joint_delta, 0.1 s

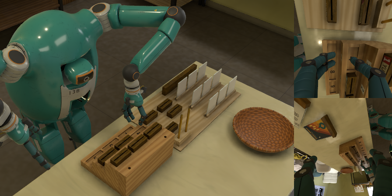R joints 71 119 -56 111 136 -69 -144, 379 -391 1094, 22 42 -88, -89 45 -1, 126, tips 0 -75 146, 12 74 147, -12 74 147. L joints 108 51 -105 128 -105 62 101, 365 98 869, 15 -1 -99, 99 -1 15, 37, tips 0 27 146, 12 -26 147, -12 -27 147. Torso joints 467. Base. Camera 1138 -867 2025, -46 62 -64, 77 63 5

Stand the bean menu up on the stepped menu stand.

R500500500501500500500500t500500500i500500500m500500500 L477578472523502481434499t500499500i500500500m500500500
